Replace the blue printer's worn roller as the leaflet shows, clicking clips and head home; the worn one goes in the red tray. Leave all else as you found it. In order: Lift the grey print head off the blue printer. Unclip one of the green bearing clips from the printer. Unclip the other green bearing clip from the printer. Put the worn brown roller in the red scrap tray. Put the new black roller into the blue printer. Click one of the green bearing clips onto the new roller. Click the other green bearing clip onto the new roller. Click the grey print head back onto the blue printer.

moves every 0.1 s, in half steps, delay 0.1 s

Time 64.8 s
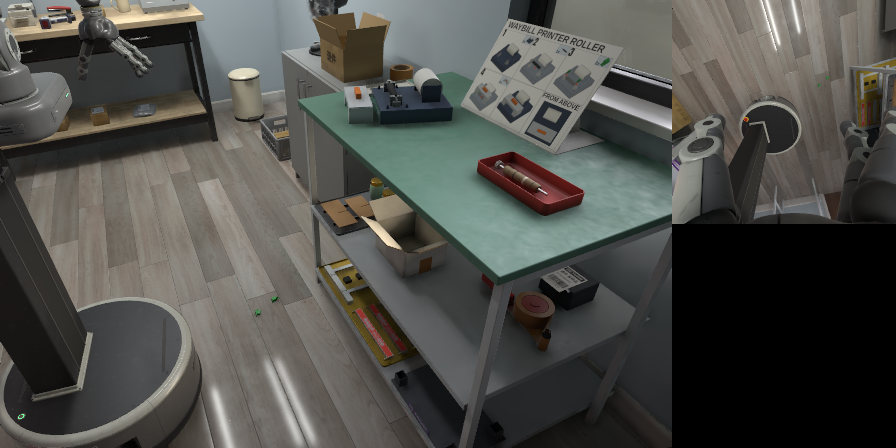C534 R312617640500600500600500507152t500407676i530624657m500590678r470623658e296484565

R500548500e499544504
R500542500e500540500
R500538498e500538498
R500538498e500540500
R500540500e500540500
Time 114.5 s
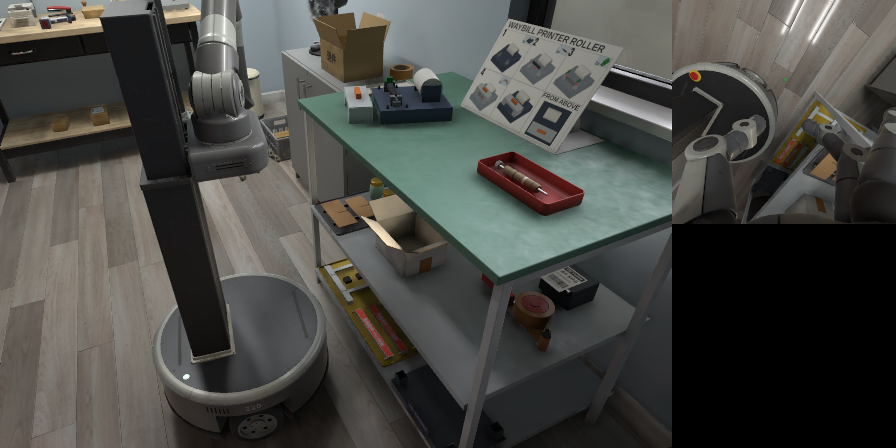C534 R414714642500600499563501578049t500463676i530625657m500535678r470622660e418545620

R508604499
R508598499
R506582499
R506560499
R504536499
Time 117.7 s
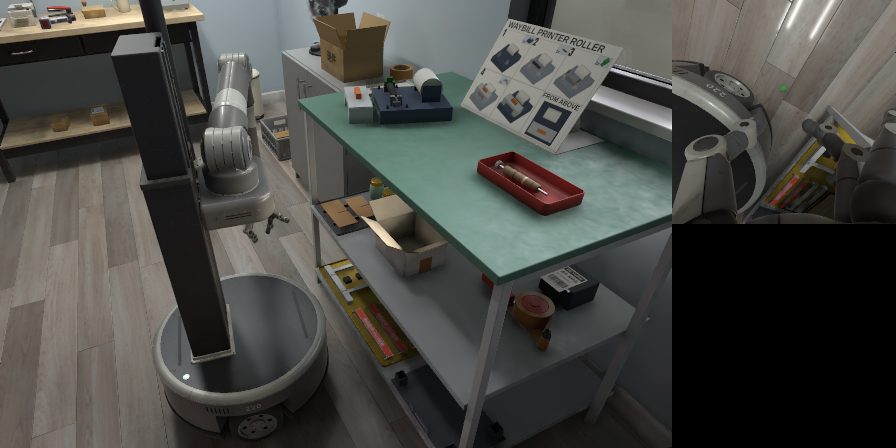C534 R416784641500600500563500578049t500463676i530625657m500535678r470622660e416616635

R500542500e500542500
R500542500e500542500
R500540500e500540500
R500536500e500538500
R500534500e500534500
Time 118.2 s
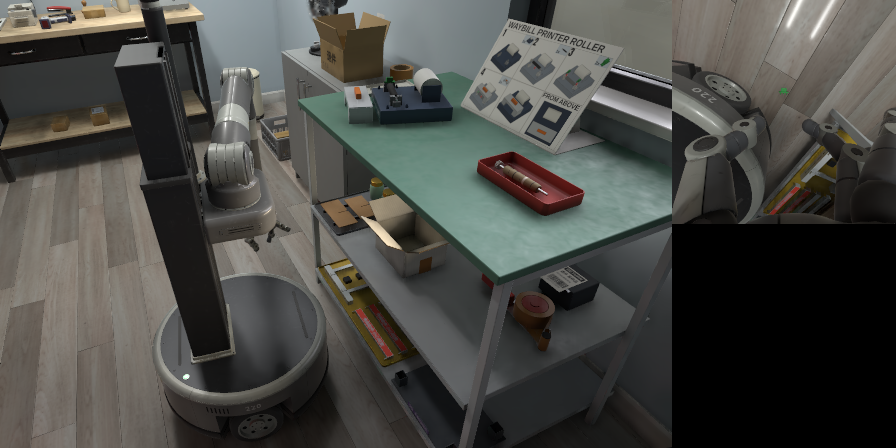C534 R416795641500600500562500578049t500463676i530625657m500535678r470622660e416627635

R500534500e500536500
R500536500e500536500
R500536500e500536500
R500534500e500534500
R500534500e500534500
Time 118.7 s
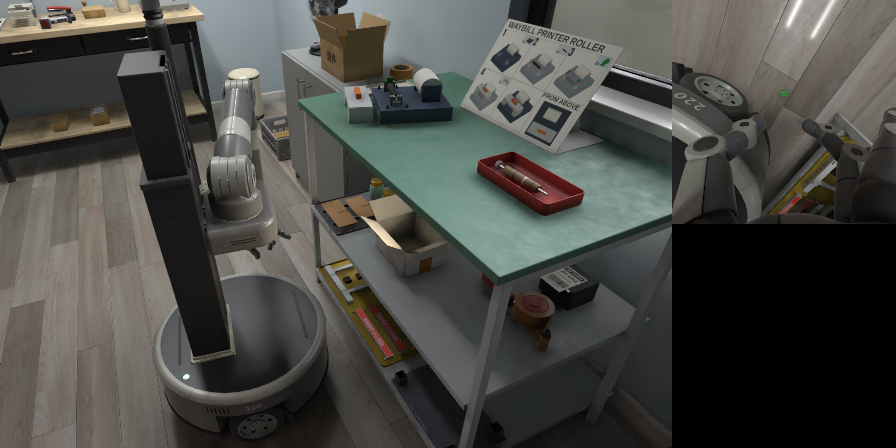C534 R416805641500600500563500578049t500463676i530625657m500535678r470622660e416637635

R500534500e498536500
R500536500e498536500
R500534500e500534498
R500528500e501530496
R500520500e501522496
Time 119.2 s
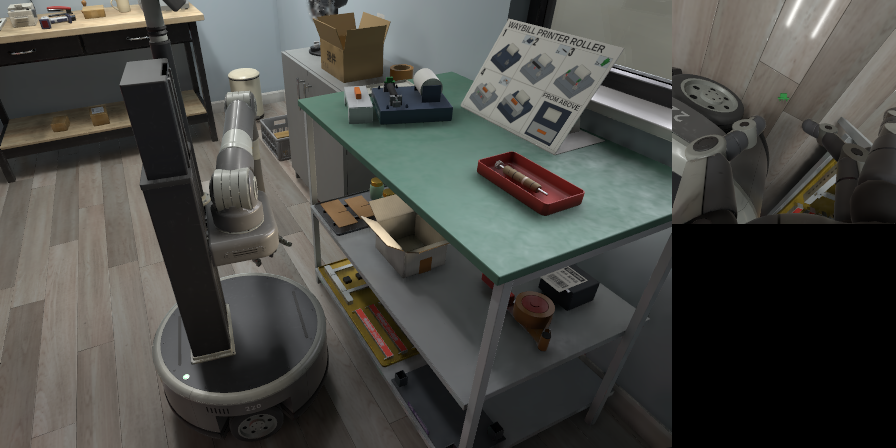C534 R416815641500600500562500578049t500463676i530625657m500535678r470622660e416647635

R500514500
hold
hold
hold
hold
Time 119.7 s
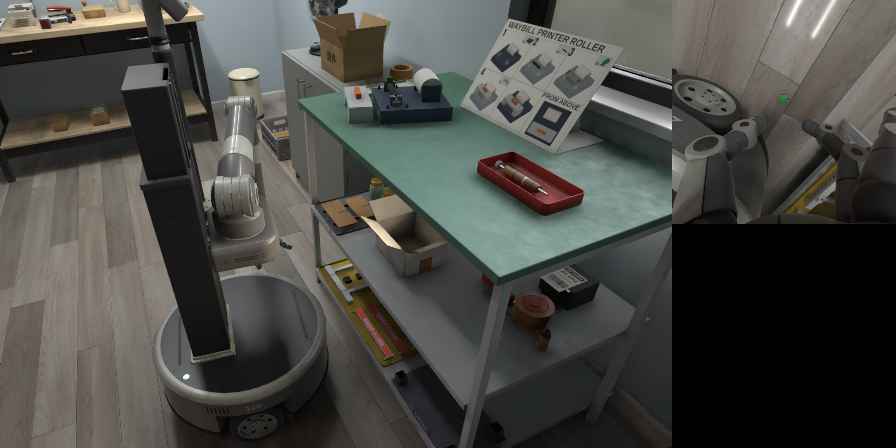C534 R416818641500600500563500578049t500463676i530625657m500535678r470622660e416650635

R505528497
R509558493
R513580492
R513590492
R514594490
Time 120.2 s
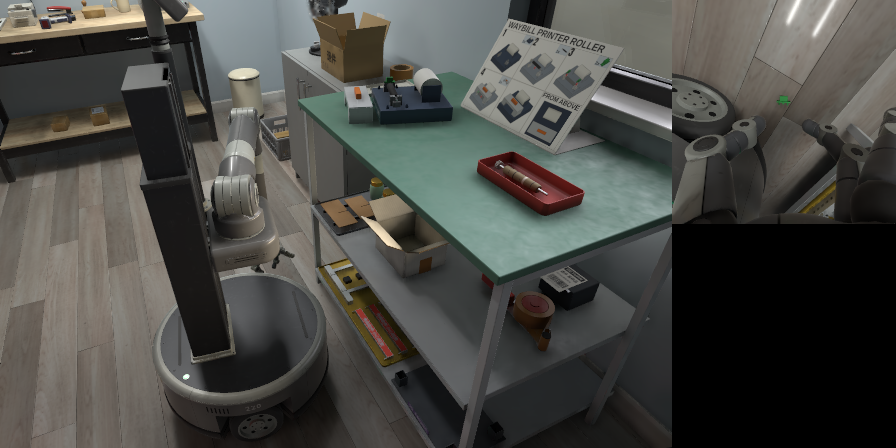C534 R418832640500600500562500578049t500463676i530625657m500535678r470622659e417661638

R514592490
R514586490
R511576492
R509558493
R505540497
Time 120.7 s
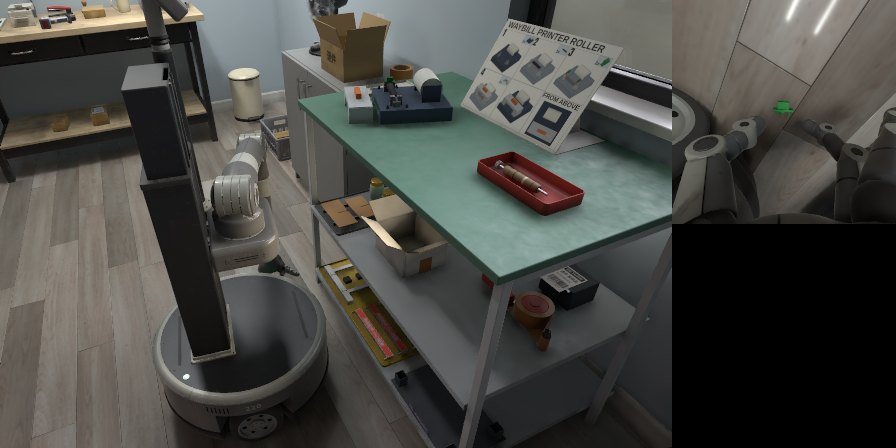C534 R422855637500600500562500578049t500463676i530625657m500535678r470622659e420686639

R502520498
hold
hold
hold
hold
R500516500
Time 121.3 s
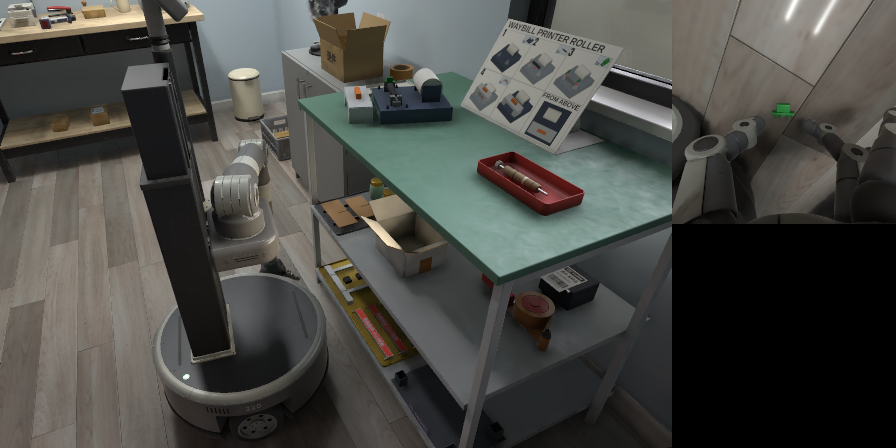C534 R422859637500600500563500578049t500463676i530625657m500535678r470622659e420691638

R500530500
R500532498
R500524502
R500518500
R500512500
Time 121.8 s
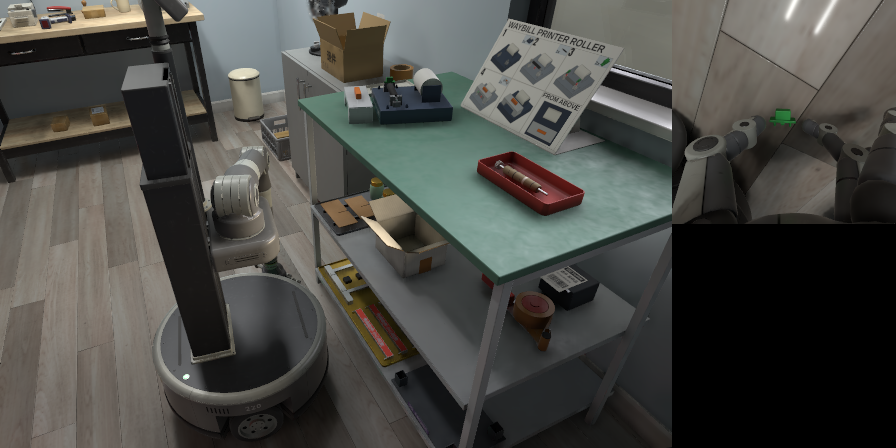C534 R422866637500600500562500578049t500463676i530625657m500535678r470622659e421698637

hold
hold
hold
R500500500t500505500m500496501r500503497
hold
Rt500505500m500496500
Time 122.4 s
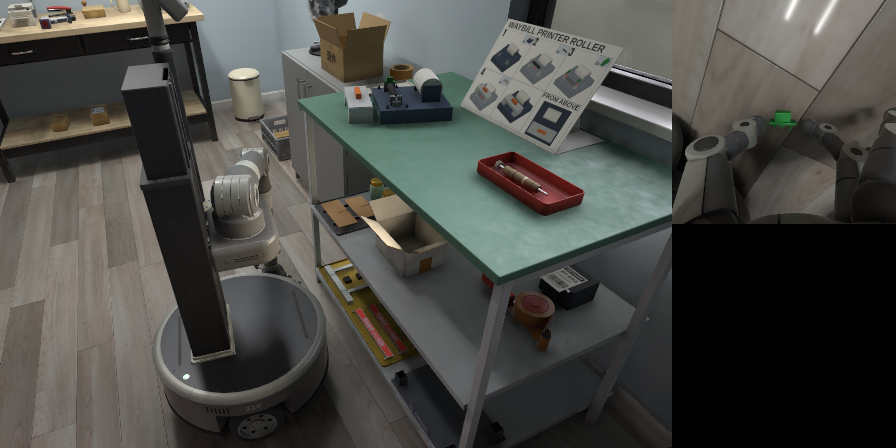C534 R422867637500600500562500578046t500464676i530625657m500534678r470622660e421699637

Rt500505500m500494500
Rt500505500m500494500
Rt500505500
Rt500501500m500499500
Rt500503499i500498502m500494498r500503498
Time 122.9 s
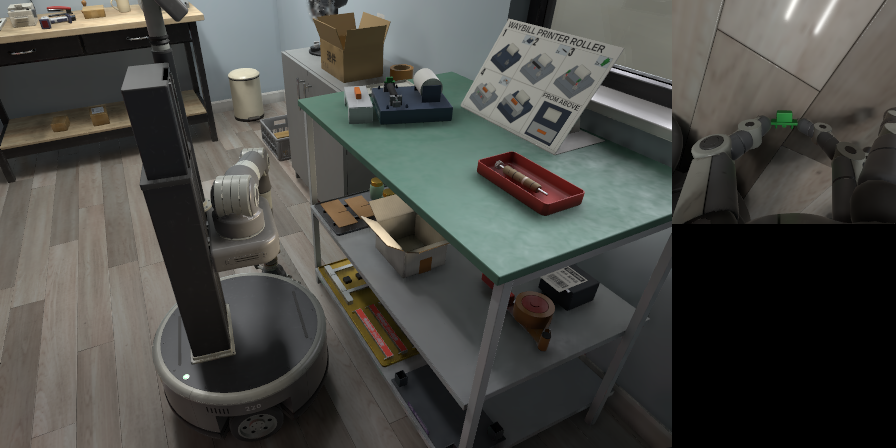C534 R422867637500600500562500578035t500470676i530625657m500529679r470621660e421699637

Rt500506498i500494505m500489496r500499501
Rt500509497i500493506m500486495r500494505
Ri500493506r500492506
Rt500509497i500492506m500487496r500491507
Ri500492506r500492506
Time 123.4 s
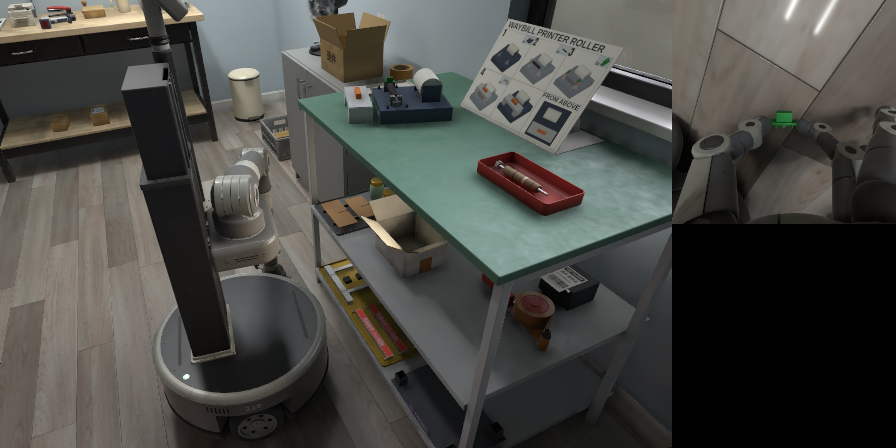C534 R422867637500600500562500578033t500471676i530618663m500527678r470616665e421699637

Ri500492506r500492505
Ri500492505
R500492500i500493505
R500476500i500496503r500494503
R498452502i500496502r500493504
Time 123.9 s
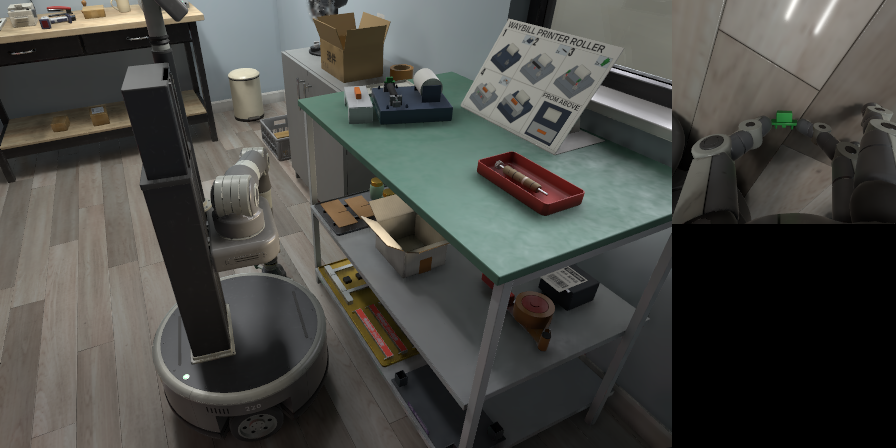C534 R422866637500600500562500578033t500471676i530607671m500527678r470606671e421698637

R498430502i500501499r500493504
R495414503r500494503
R493406505
R491406507
R489406506r500497501
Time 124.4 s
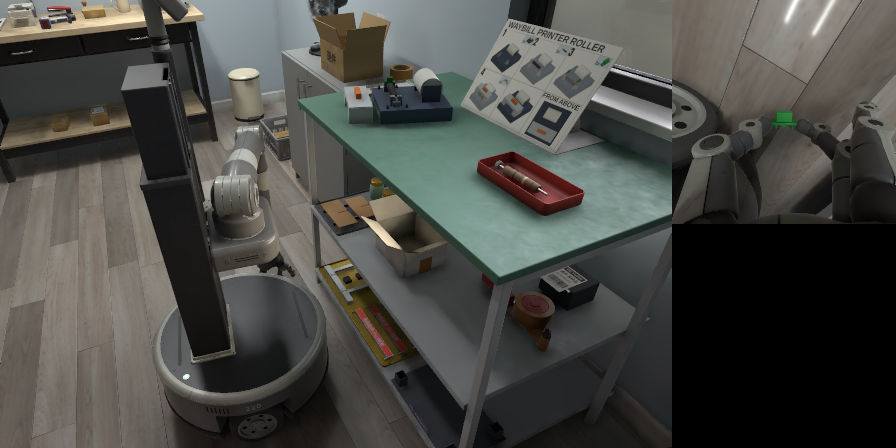C534 R421844638500600501563499578033t500471676i530602674m500527678r470597675e419679639

R489404506
R489404506
R489406506
R489406506
R491410505
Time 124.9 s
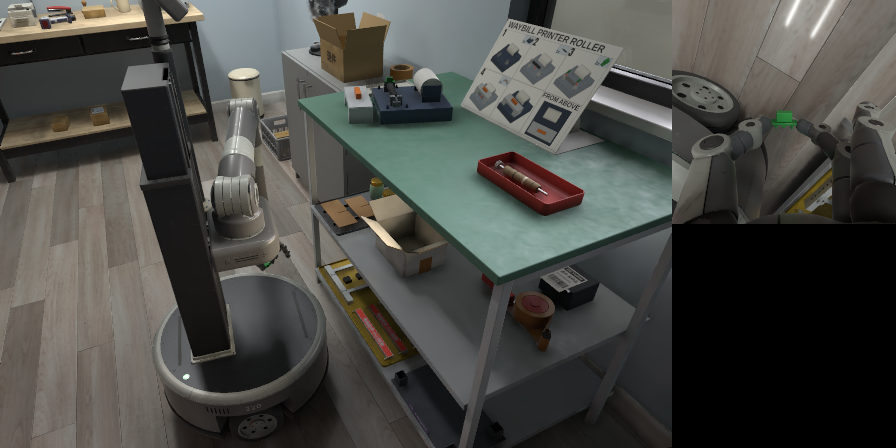C534 R418817640500600501563499578033t500471676i530602674m500527678r470594676e417652636

R493418505
R493432505
R495450505
R497470504
R498488502
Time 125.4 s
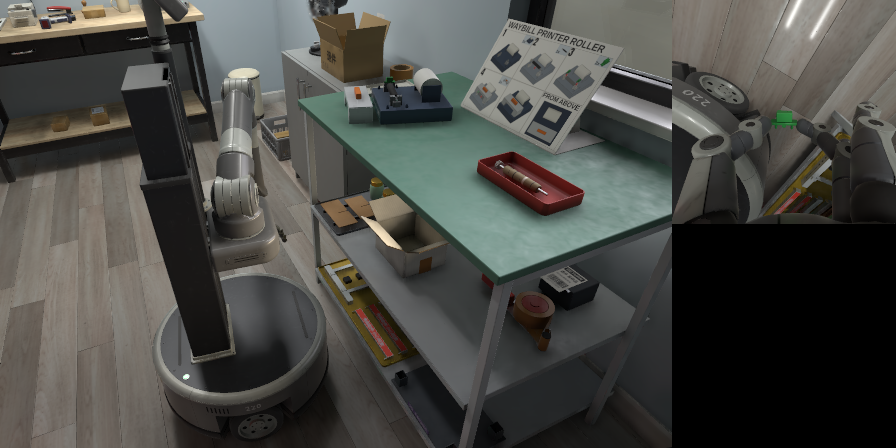C534 R416799641500600501562499578033t500471676i530602674m500527678r470594676e417632628

hold
R500500500
hold
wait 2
R500496500
R500488500e498488500
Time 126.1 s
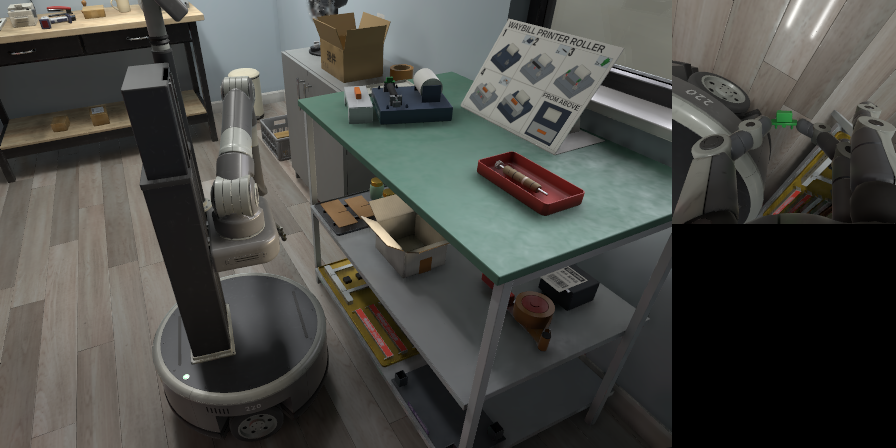C534 R416798641500600500563500578033t500471676i530602674m500527678r470594676e417631627

R500480500e498480500
R500472500e500474500
R500466498e500466500
R500458500e500458500
R500452500e500452498
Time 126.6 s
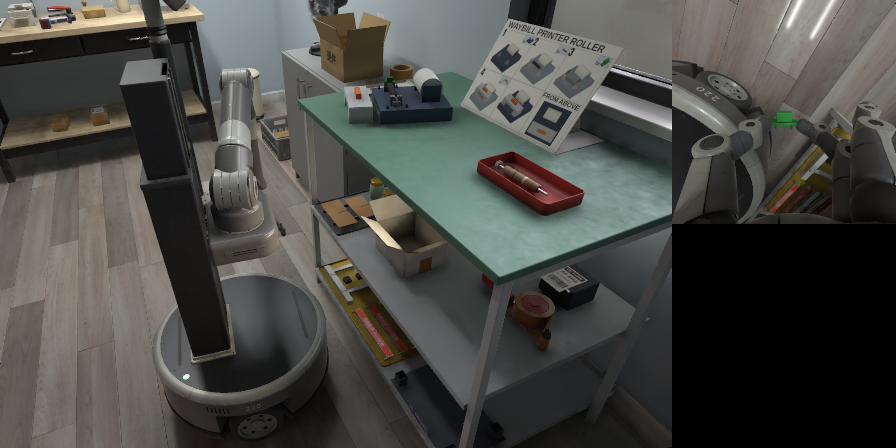C534 R416790641500600500562500578033t500471676i530602674m500527678r470594676e417624627

R500448500e501450496
R500452498e501452496
R500458500e500458498
R500464500e500464502
R500460500e500460500
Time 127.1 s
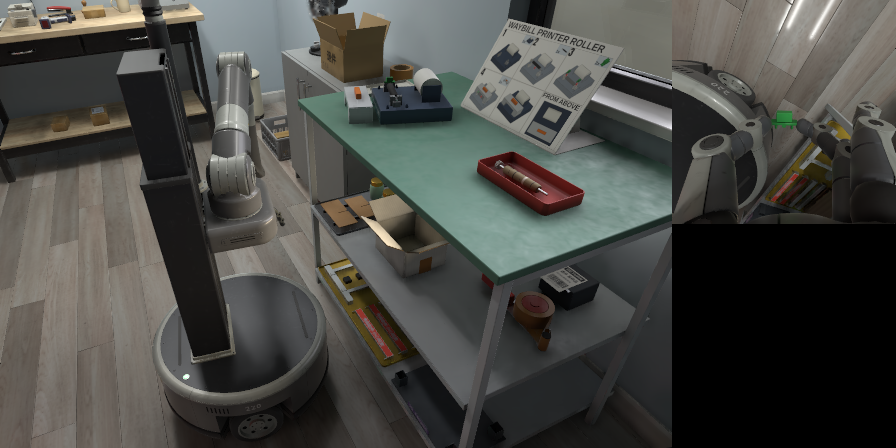C534 R416777641500600500562500578033t500471676i530602674m500527678r470594676e417611626

R500460500e500460500
R500462500e500462502
R500460500e500460502
R500456500e500458500
R500456500e500456498
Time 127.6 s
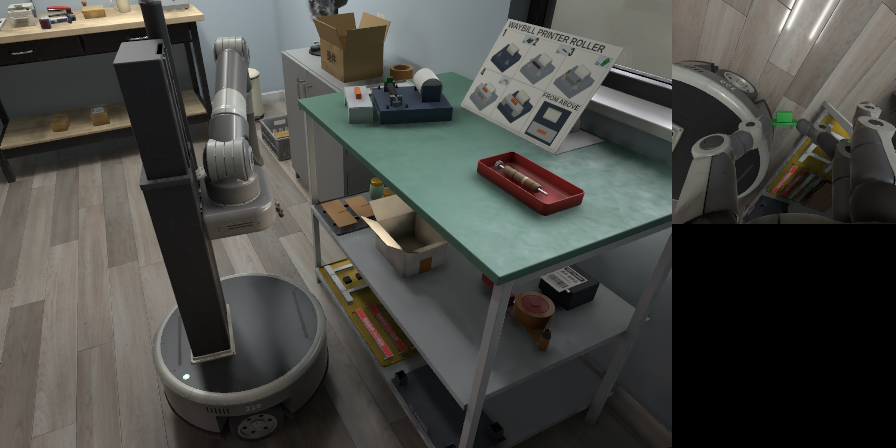C534 R416766641500600500563500578033t500471676i530602674m500527678r470594676e417600626

R500460500e500460500
R500462500e500462502
R500458500e500460500
R500460500e500460500
R500458500e500460500
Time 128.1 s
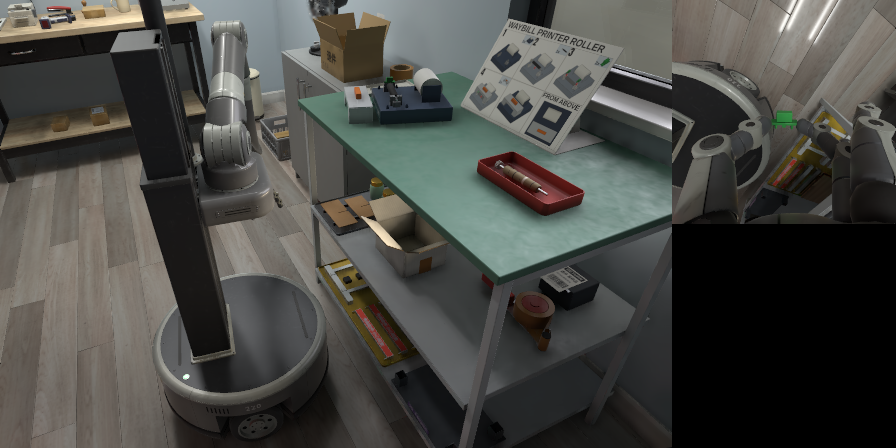C534 R416754641500600500562500578033t500471676i530602674m500527678r470594676e417589626

R500458500e500458500
R500458500e500458500
R500458498e500460500
R500458500e500460500
R500462500e500462502
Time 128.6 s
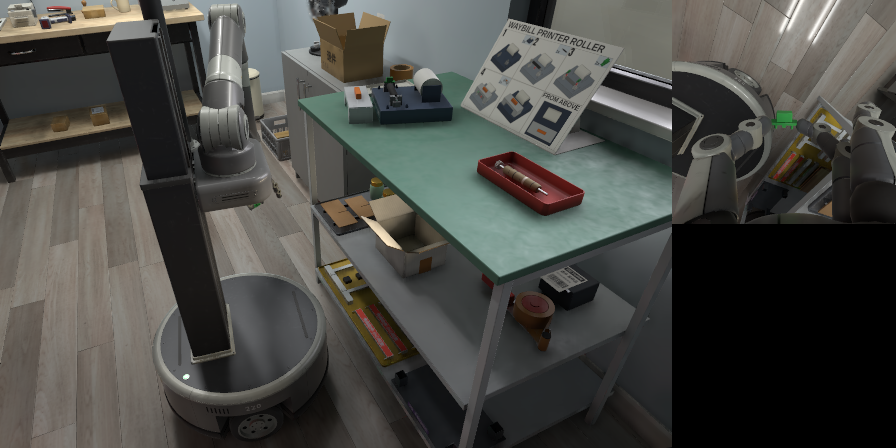C534 R416743641500600500563500578033t500471676i530602674m500527678r470594676e417577626

R500462500e500462502
R500458500e500458500
R500456500e500456498
R500460500e500460500
R500460500e500462500
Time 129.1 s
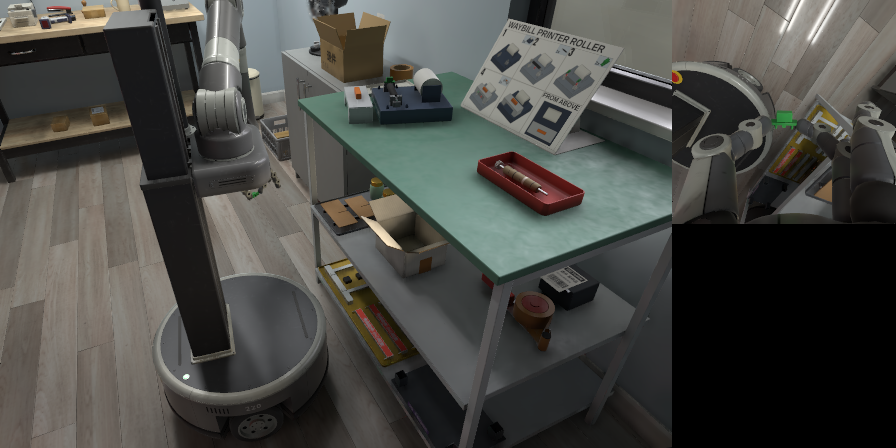C534 R416731641500600500562500578033t500471676i530602674m500527678r470594676e417566626

R500464500e500464502
R500470498e499470506
R500478498e499478506
R500486500e500486502
Re500494500
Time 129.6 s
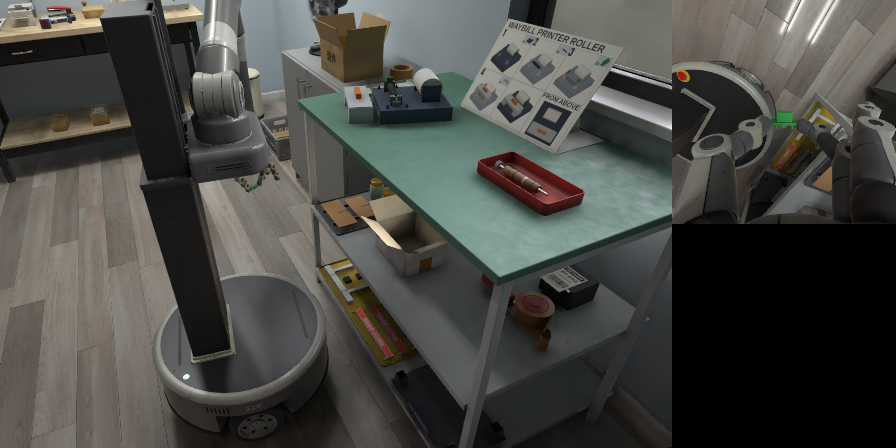C534 R416723641500600500563500578033t500471676i530602674m500527678r470594676e417557627

hold
hold
R502464500500496500500
R502428500500494500500
R502404500500494500500
R502396500498492500500
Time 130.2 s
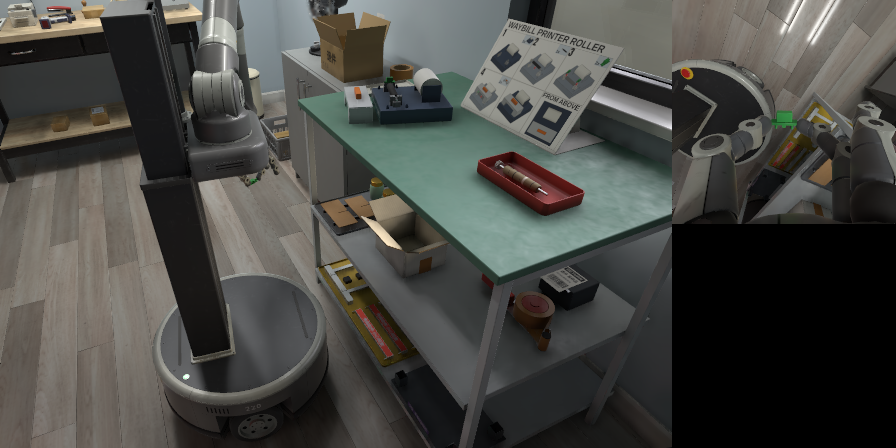C534 R416715641500600501561500580033t500471676i530602674m500527678r470594676e418549623

R502390502498490500500
R502390502500490500500
R502390500498490500500
R502390502498492500500
R502390502498492500500
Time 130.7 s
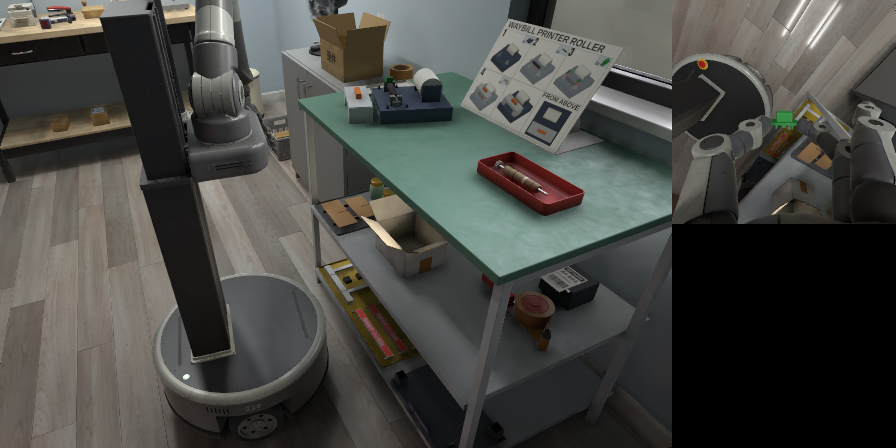C534 R417685642500600501553499585033t500471676i530602674m500527678r470594676e421526601

R502390502498490500500
R502388502498490500500
R502390502498490500500
R506390503498490500500
R514390504498490500500
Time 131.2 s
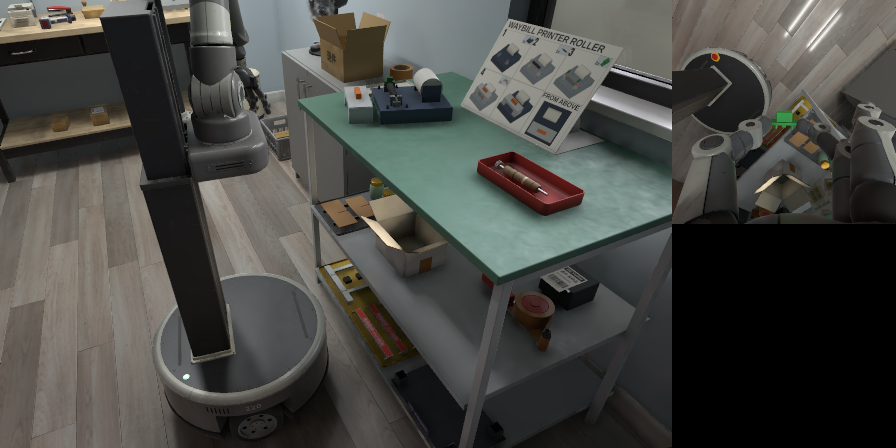C534 R417655642500600501546499589033t500471676i530602674m500527678r470595676e423512576

R525394508496488499500
R537400510496484497500
R555408513496482497500
R570418515497482495500
R584436519497480495500
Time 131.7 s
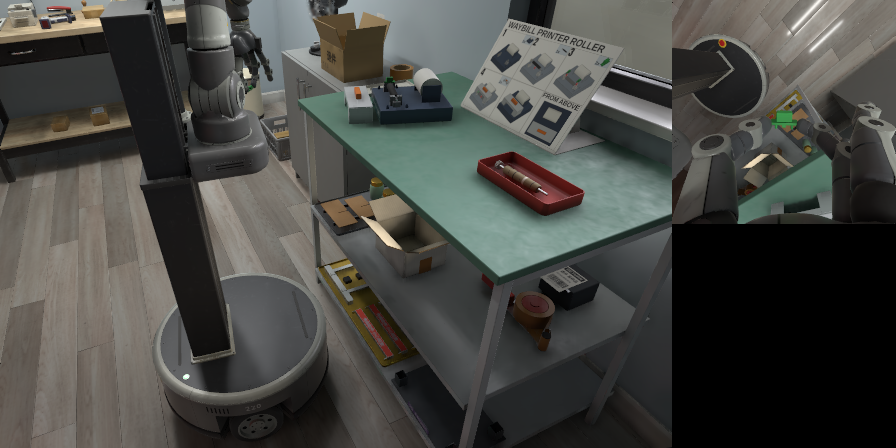C534 R426627644501600500533499594033t500471676i530602674m500527678r470595676e424507559

R594454521497478495500
R602470520497478493500
R606482521499480494500
R606492521499480494500
R608498521499482494500
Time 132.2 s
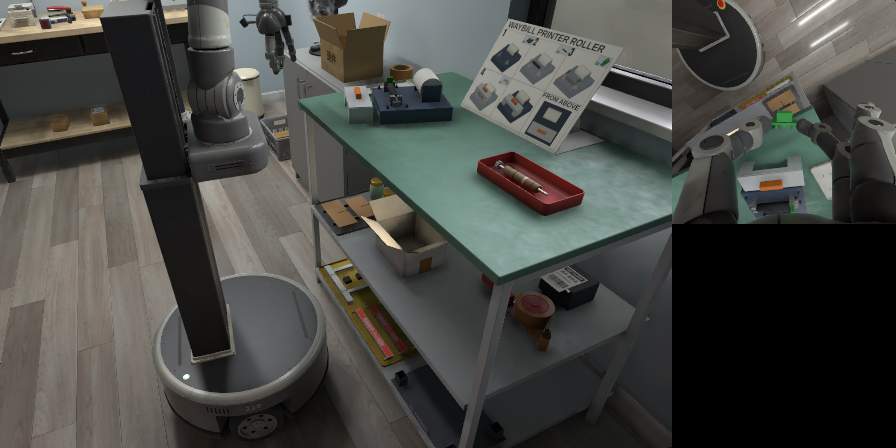C534 R452615649506600500514500599033t500471676i530602674m500527678r470595676e427508561

R608502521499482494500
R608502519501480494500
R606500519501480492500e523514536
R606500521501480492500
R604502522501480494500
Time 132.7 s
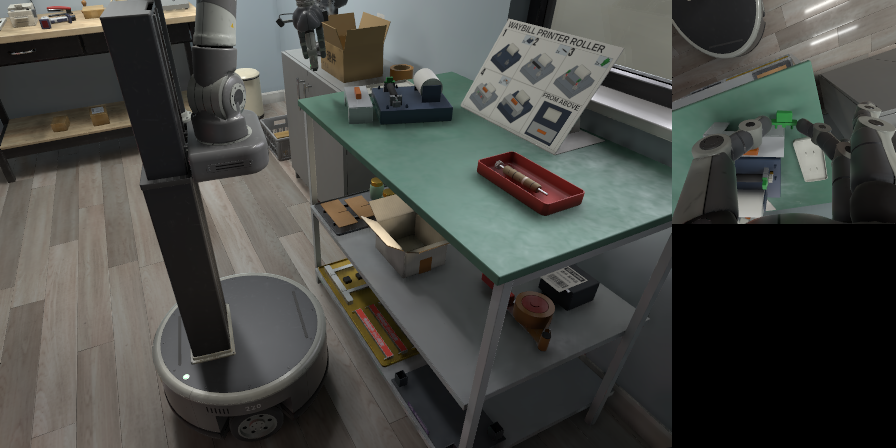C534 R482615655511599500495500600033t500471676i530602674m500527678r470594676e435511571

R608502519501482494500
R608500519503482492500
R606500519503480492500
R606502519503480492500
R608502521503480494500
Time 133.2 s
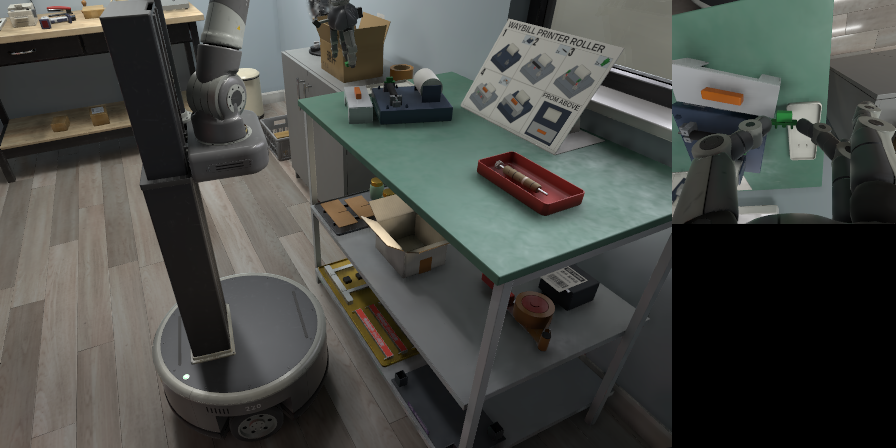C534 R512615661515599503476500597033t500471676i530602674m500527678r470595676e447518582

R606500521503480494500
R606502519503482492500
R606502519503482492500
R607504517505480495500
R606510509505482495500
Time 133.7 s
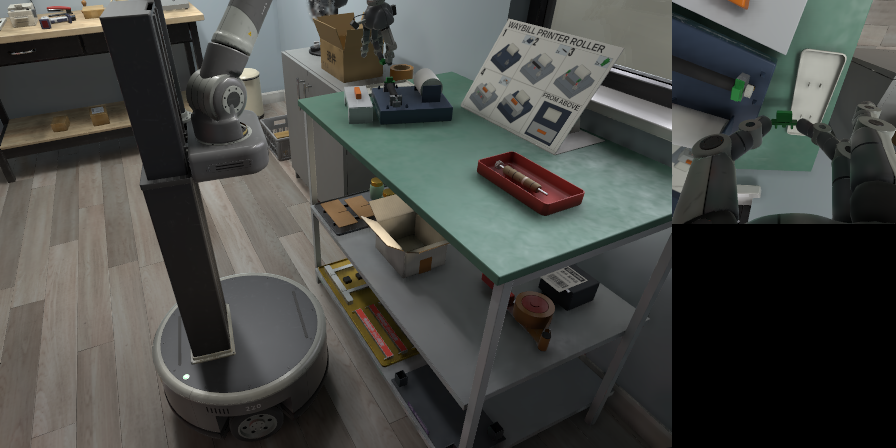C534 R542616666519598508458501591033t500471676i530602674m500527678r470595676e463529590

R606516498505484493500
R603522486505488493500
R601528477505490495500
R595532473505490497500
R583532473503492496500
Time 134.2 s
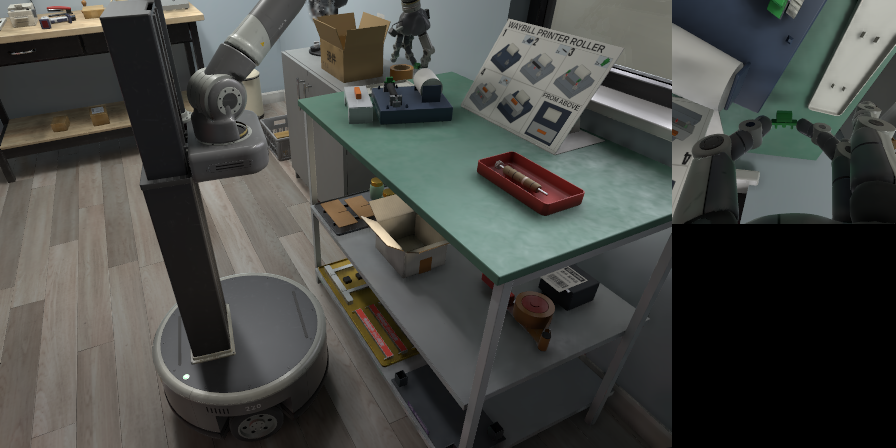C534 R572621665521597514445500584033t500471676i530602674m500527678r470595676e482544592

R558532481503494494500
R530530491
R511516498
R502506500
hold
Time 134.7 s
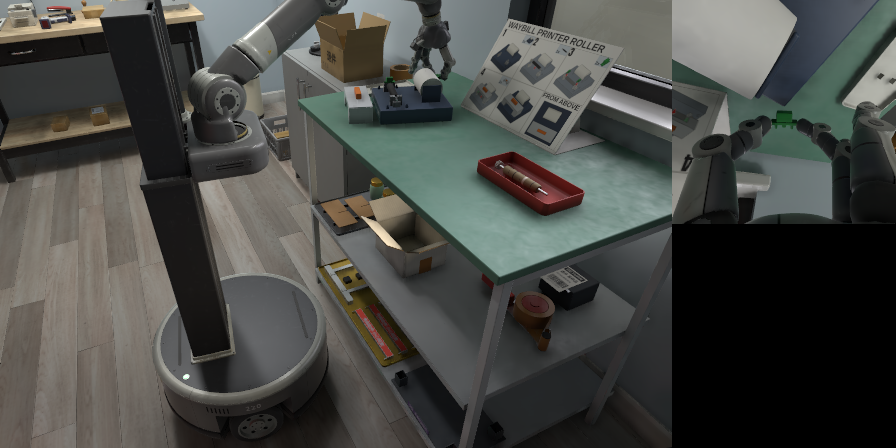C534 R585629660522596516441500581033t500471676i530602674m500527678r470595676e491553591

hold
hold
hold
R500514502
R500528502
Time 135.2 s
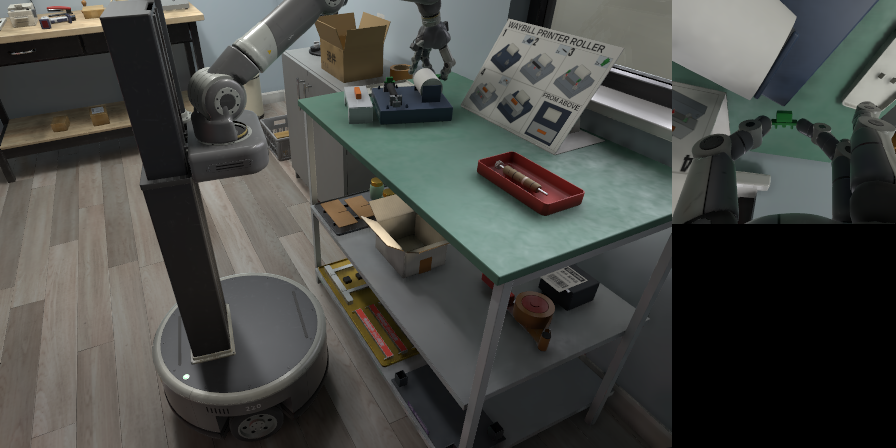C534 R585629660523596516441500581033t500471676i530602674m500527678r470595676e490553591

R504526503
R506514503
R505510505
R505512505
R504512503
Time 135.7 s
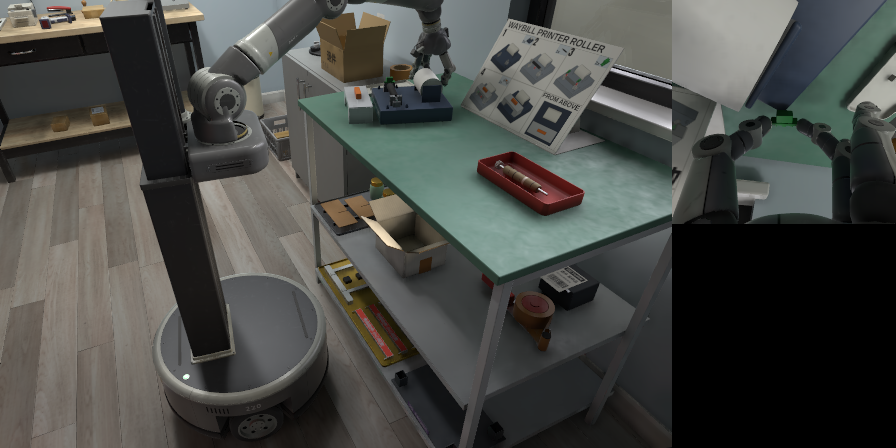C534 R586634662523596516441500581033t500471675i530602674m500527678r470595676e492556592

R502514500
R500514500
R498516500
R498514498
R498512498
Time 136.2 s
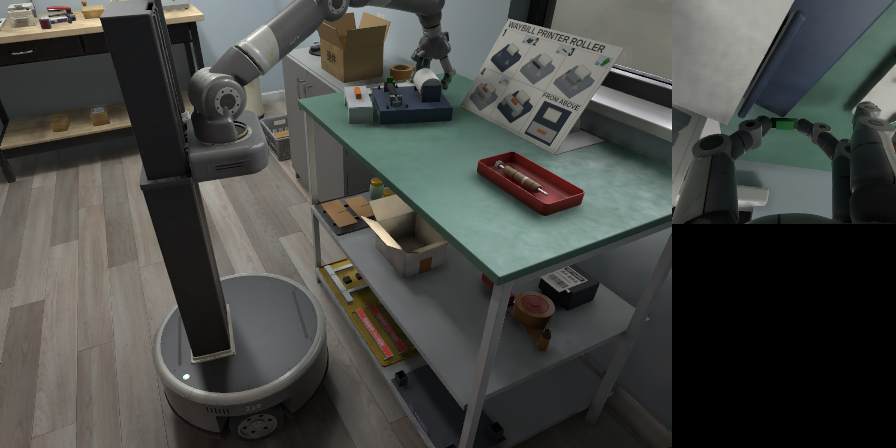C534 R587638662523596516441500581032t500471675i530602674m500527678r470595676e492557592

R500512500
R502510502
R505506505
R509502506t500509497m500488497
hold
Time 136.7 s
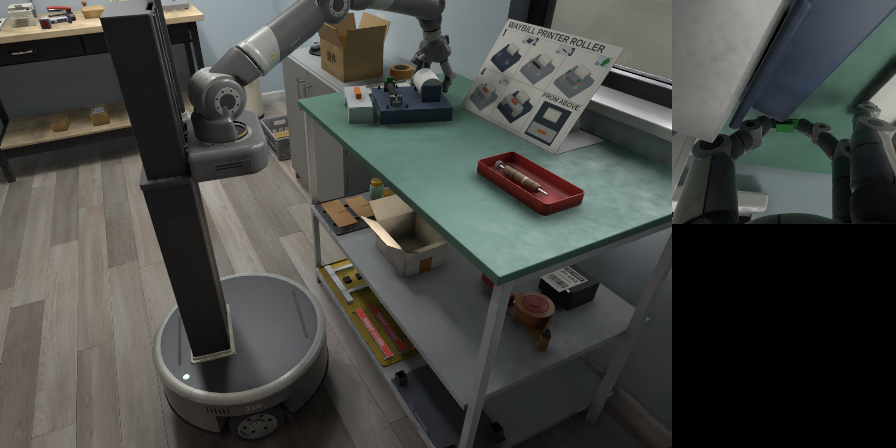C534 R588640663523596516441500581033t500471675i530602674m500527678r470595676e493559593

hold
hold
R500498500
hold
hold
R500466500
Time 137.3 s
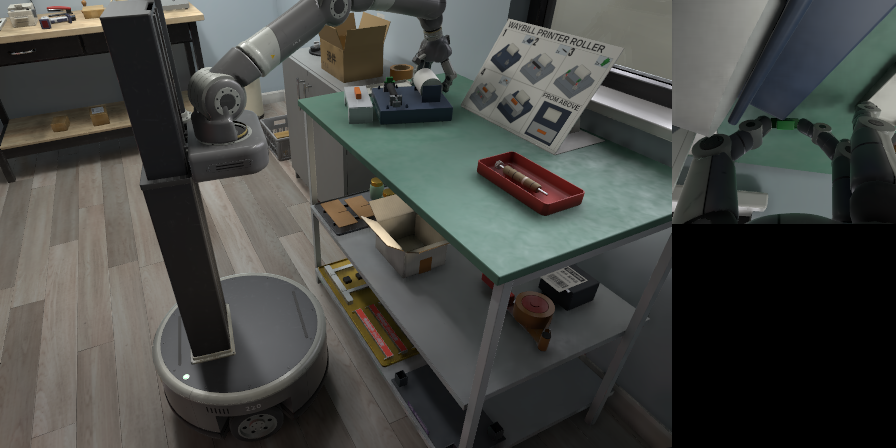C534 R588640663523596516441500581033t500472675i530602674m500528678r470595676e494560593

R498434498500498502500
R488422486497490506500
R480428473492482511500
R473436467490476515500
R467446464490474515500
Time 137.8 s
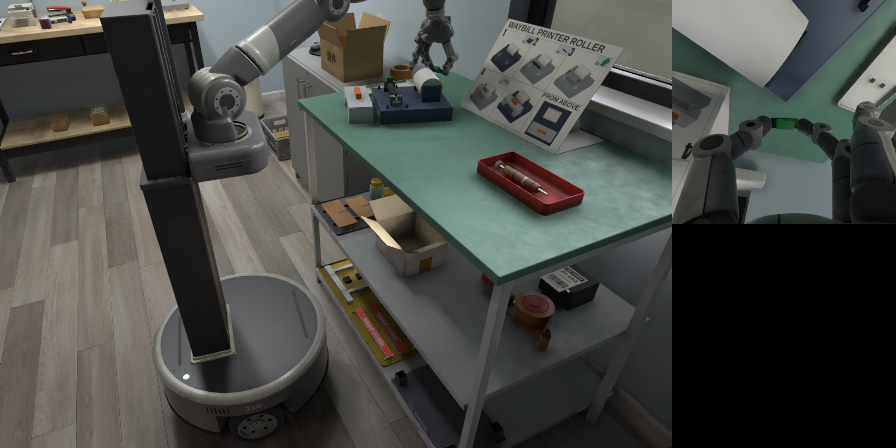C534 R585623659516598515434500575033t500472675i530602674m500528678r470595676e493557591

R466452460488474514500
R464454458486474514500
R460462457486472514500
R459466455486472514500
R457472451484474514500
